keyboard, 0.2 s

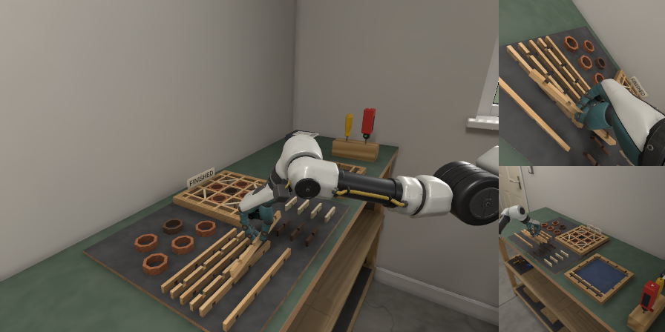R 13 398 576, 9 99 5, -94 7 34, 3, tips 15 40 124, 21 59 127, 3 57 126, -10 40 66, -21 39 60. Base. Camera 469, -1 36 93, 100 2 0

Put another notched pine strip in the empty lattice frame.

> r1 s3 x3 B 0 -11 -1.3
